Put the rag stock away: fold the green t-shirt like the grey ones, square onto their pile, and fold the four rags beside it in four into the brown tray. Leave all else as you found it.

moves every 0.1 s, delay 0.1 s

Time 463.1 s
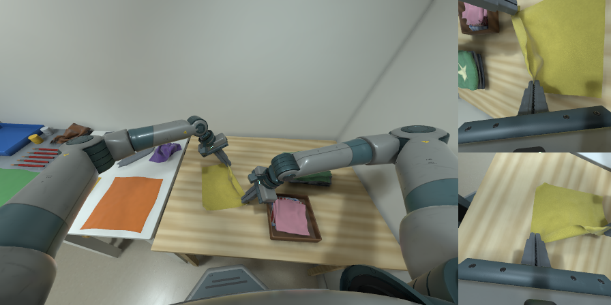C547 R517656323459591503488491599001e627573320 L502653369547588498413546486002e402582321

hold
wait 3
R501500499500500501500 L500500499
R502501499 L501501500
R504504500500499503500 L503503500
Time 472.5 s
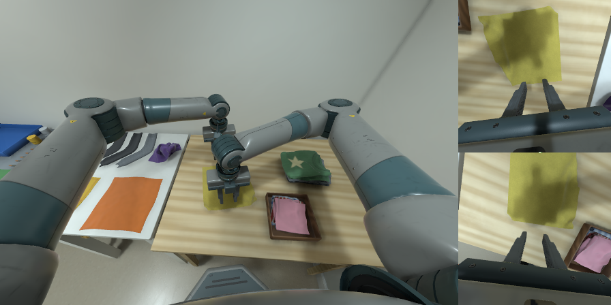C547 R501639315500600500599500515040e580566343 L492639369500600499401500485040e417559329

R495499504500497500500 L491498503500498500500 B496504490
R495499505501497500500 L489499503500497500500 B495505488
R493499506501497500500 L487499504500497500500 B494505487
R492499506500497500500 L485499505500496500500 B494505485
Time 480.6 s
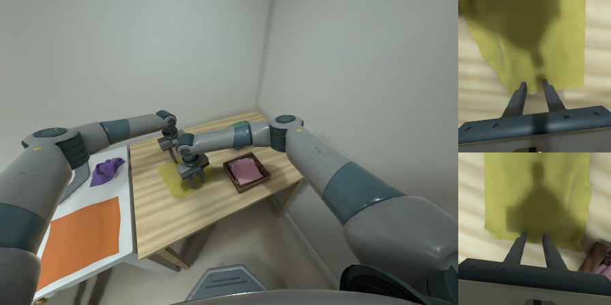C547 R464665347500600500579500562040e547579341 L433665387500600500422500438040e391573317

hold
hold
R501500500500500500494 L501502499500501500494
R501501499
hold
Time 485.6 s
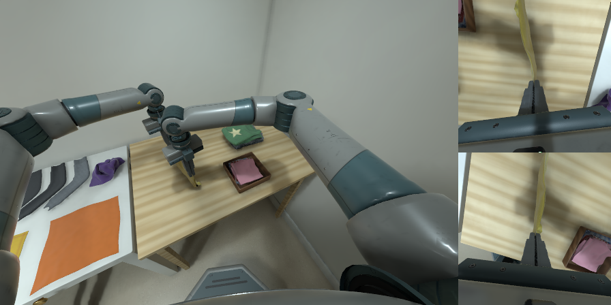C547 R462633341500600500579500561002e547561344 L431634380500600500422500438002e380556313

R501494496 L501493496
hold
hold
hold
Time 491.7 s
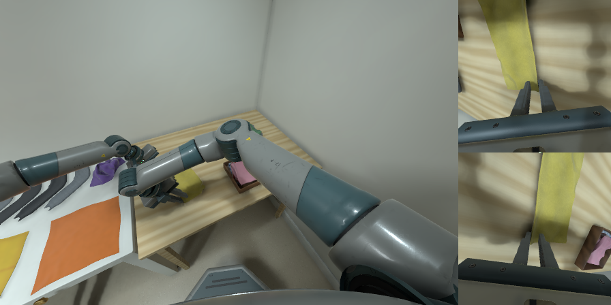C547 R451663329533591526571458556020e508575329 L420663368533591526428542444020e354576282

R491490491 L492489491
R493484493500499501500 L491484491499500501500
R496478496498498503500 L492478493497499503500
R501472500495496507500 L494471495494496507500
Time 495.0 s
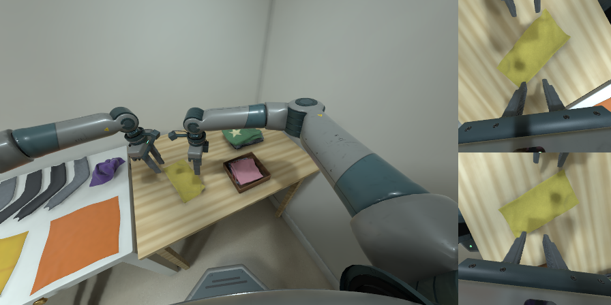C547 R466644356489599499498501600042e558567345 L423643356513599501502501400040e359563292

R491506514500480502500 L514503488501480495500
R491506514500480502500e485502499 L514505489501479495500
R491505512501480502500e484503499 L514506490501480495500
R491505511501482501500e484503498 L514507491501482496500
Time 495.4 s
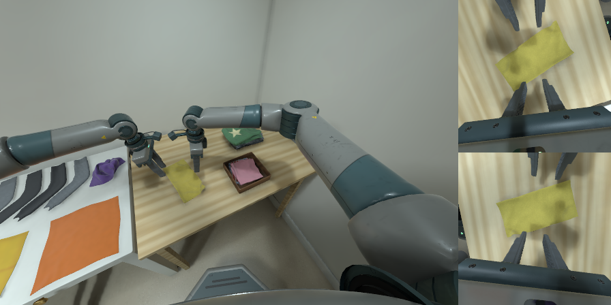C547 R463646361487599496475501597042e554568344 L427645352517598506526501403040e356565289

R492506509500483502500 L513508492501483496500
R493506507500485502500 L512508495501484496500
R494506505500486502500 L512510496500486496500
R494505503500487501500 L511514498501487497500
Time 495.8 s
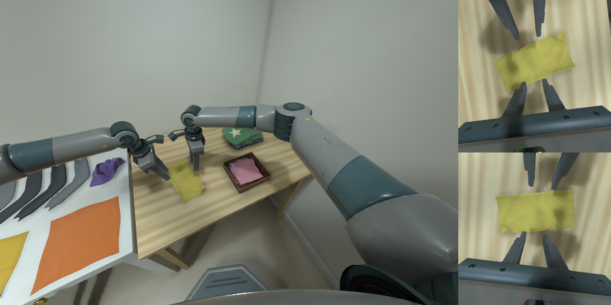C547 R460649364487599493456500590042e550570344 L431648350520597511545500411040e355568287

R494506502500489501500 L511518499501489497500
R493505500500490501500 L511523499501490498500
R494505499500492501500 L510525500501492498500
R495503499500494501500 L508525500501494499500
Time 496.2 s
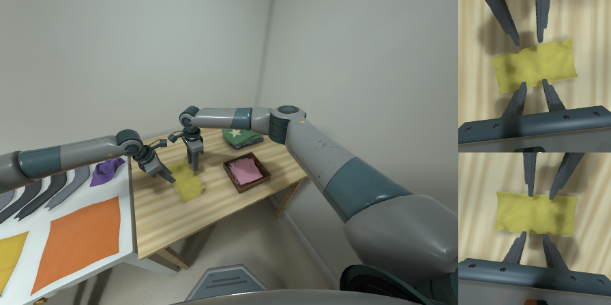C547 R457651365487599491444500583042e546572343 L435655350522597514556499417040e356572287

R496503499500496501500 L507521501501495499500
R497502498500497501500 L505516501
R498501498 L504510501501498500500
L502505499501499500500
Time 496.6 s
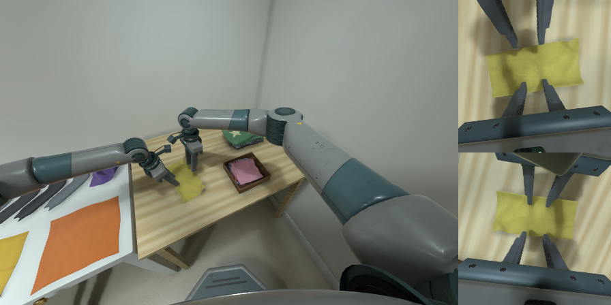C547 R455652365486599490440500580042e544573342 L437662350522596516561499420040e358577287

R501499499500499500500
R501499499 L501500499
hold
hold
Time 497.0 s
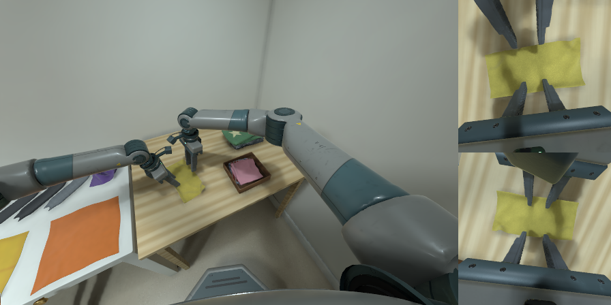C547 R455652365486599490439500579042e544573342 L437663350522596517561500421040e358578287

hold
hold
L501500499
hold
L501501500
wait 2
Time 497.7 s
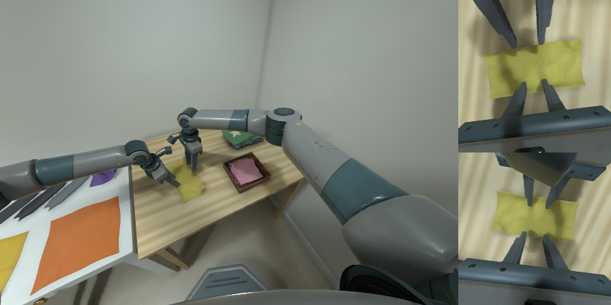C547 R455652365487599490439500579042e544573342 L437663351522596517561500421040e358578287

L502500499
hold
L502501499
hold
hold
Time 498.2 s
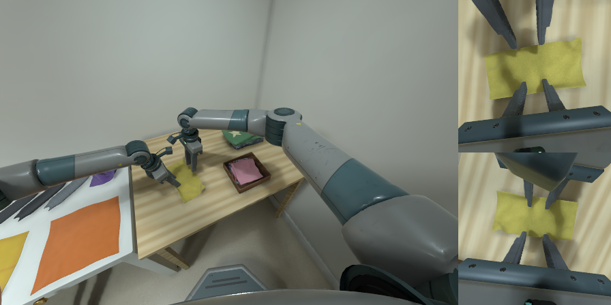C547 R455652365487599490439500579042e544573342 L437664351522596517561500421040e358579287

hold
L501500499500500500494
hold
L501501499
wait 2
L501501500500500500494
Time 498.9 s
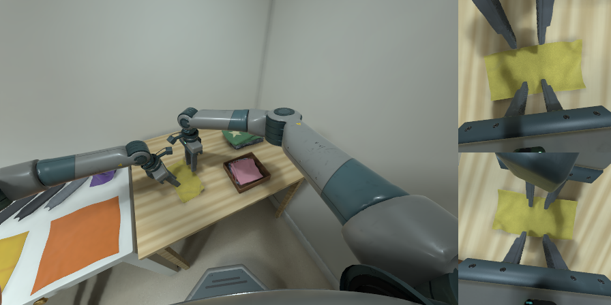C547 R455652365487599490439500579042e544573342 L437664351522596517561499421034e358579287

hold
L501501499500500500494
L501501499
L501501499500500500494
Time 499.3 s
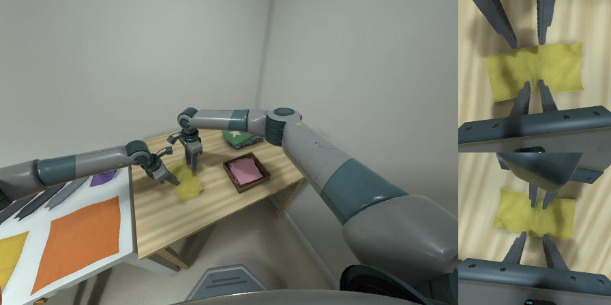C547 R455652365487599490439500579042e543573342 L437664351522596517561499421022e358579288

hold
L501501499500500500494
hold
L501502499500500500496
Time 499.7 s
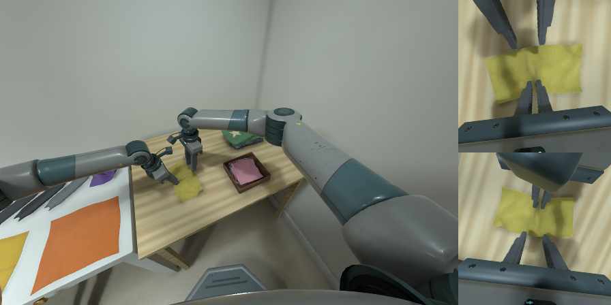C547 R455652365487599490439500579042e543573342 L437664351522596517561499421011e358579287

hold
L501501499500500500497
hold
hold
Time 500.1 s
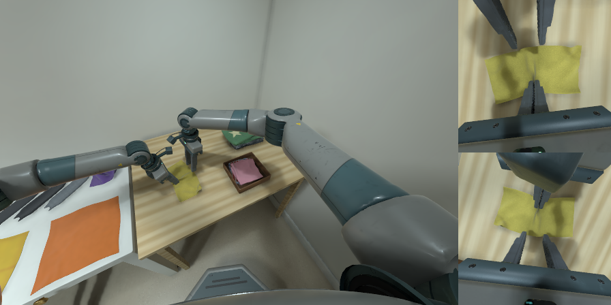C547 R455652365487599490439500579042e543573342 L437664351523596517561499421003e358579287

hold
L501502499
L501502499500500501504
L501501499
hold
L501501499500500500500
hold
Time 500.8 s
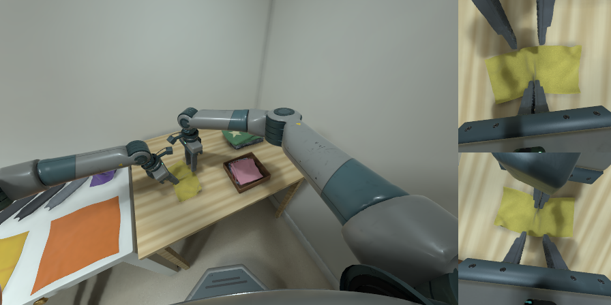C547 R455652365487599490439500579042e543573342 L437664351522596517561500421003e359579288

hold
hold
L501502499
hold
L501501499
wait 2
L501499499
L501498499
L501495499
L501491499
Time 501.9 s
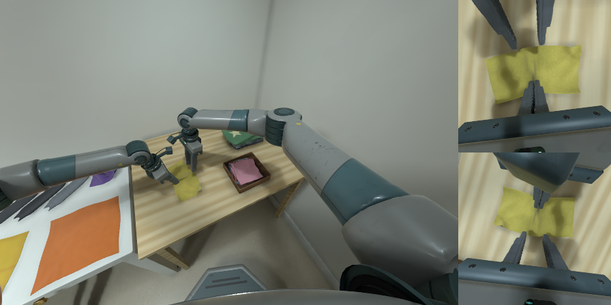C547 R455652365487599489439500579042e543573342 L437664351522596517561500421003e358579287

L501486499
L501484499
L501484499
L501486499
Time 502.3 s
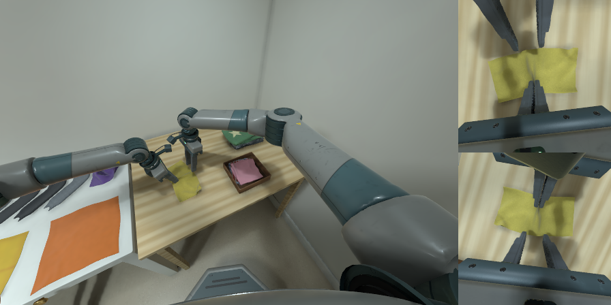C547 R455652365487599490439500579042e544573342 L437660351522596517561500421003e358577287

L501489499
L501492499
hold
hold
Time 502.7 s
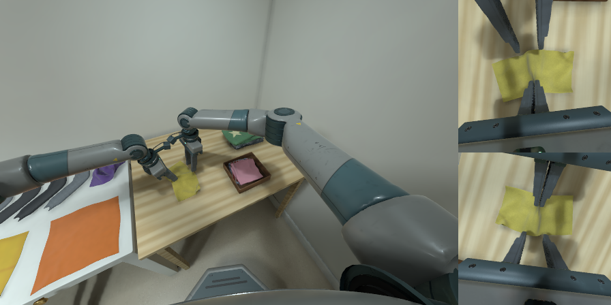C547 R455652365487599490439500579042e544573342 L437657351522596517561500421003e357576287

hold
L501497499501500500500
L501495499502500498500
L501491499504500496500
L500489498505500495500
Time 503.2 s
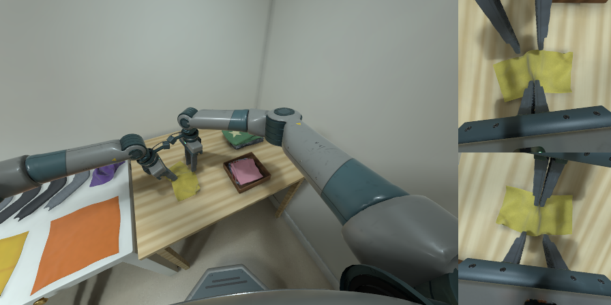C547 R455652365487599489439500579042e544573342 L437656351523596518561500421003e357575287

L500489498505500495500
L501492498504501496500
L501495499502501497500
hold
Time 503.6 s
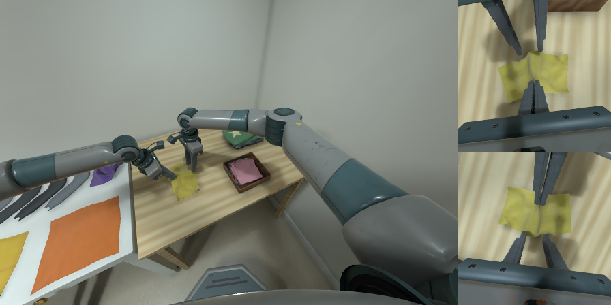C547 R455652365487599490439500579042e544573342 L437653351528593523561501421003e354575282

hold
hold
R501500499
R501501498 L502499500
R500504498
